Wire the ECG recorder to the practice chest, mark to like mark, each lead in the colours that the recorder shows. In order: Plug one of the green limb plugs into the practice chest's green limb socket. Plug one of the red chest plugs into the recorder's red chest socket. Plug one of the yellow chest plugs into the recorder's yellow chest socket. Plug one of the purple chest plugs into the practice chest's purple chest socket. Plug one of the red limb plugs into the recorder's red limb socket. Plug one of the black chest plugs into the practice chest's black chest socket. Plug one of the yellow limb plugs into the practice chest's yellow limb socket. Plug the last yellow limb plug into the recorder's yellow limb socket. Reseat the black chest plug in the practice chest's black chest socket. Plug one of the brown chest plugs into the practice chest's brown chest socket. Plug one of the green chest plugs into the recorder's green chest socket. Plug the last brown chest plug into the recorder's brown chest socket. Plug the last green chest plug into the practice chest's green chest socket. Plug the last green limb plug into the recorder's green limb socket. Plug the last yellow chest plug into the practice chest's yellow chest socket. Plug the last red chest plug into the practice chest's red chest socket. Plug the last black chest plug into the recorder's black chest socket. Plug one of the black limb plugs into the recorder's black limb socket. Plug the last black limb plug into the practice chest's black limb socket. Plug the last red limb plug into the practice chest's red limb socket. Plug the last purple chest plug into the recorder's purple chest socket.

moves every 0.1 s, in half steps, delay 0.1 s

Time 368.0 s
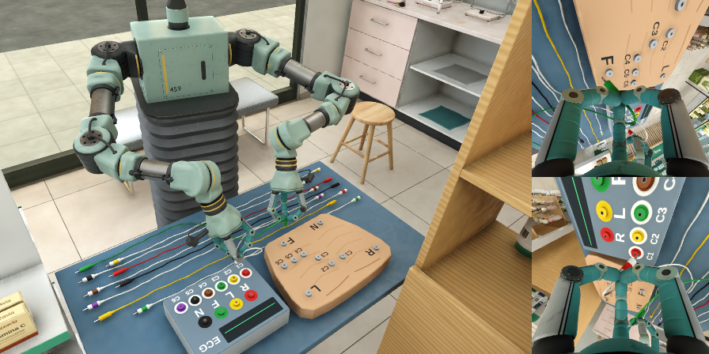C538 R494699423541589481494523597001t500491633i506504630m492506633e402645459 L522702457504589455590477464001t500509632i506496629m493493633e565642539

R526516504 L493514474t500493496i496502498m509508493
R509508504498500499500 L495506490t500495497i497501499m507507494
Lm508507494
Lt500494496i497502498
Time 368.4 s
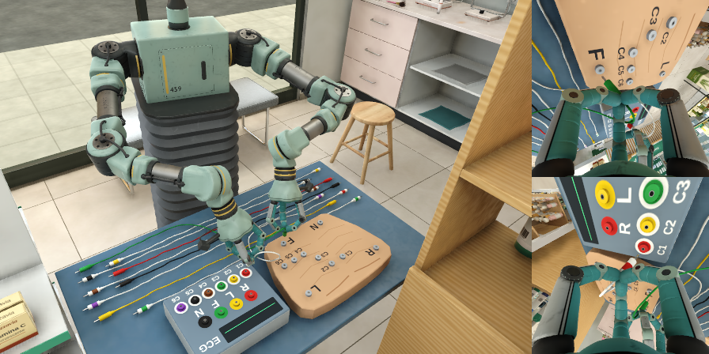C538 R499702423542589481496523597001t500491633i506504630m492506633e408647461 L521705452504588453590477464001t500509632i506496629m493493633e561645535

hold
hold
hold
R492508503 L498512499
R490518503 L497524497
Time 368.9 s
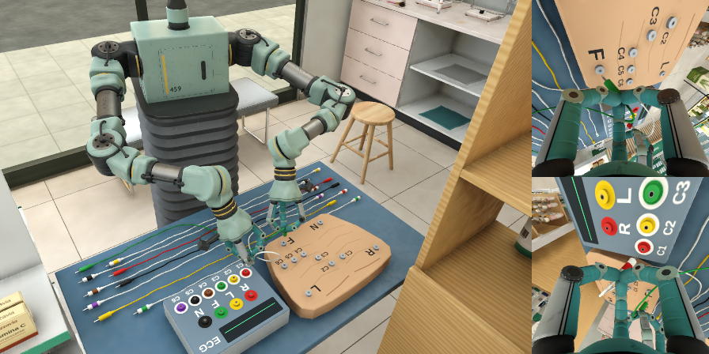C538 R499702423542588481496523597001t500491633i506504630m492506633e408647461 L522705452504588453590477464001t500509632i507497629m493494633e561645535

R494522504 L494528493
R500518504 L492520493
R506512507 L491514494
R506508507 L491510494
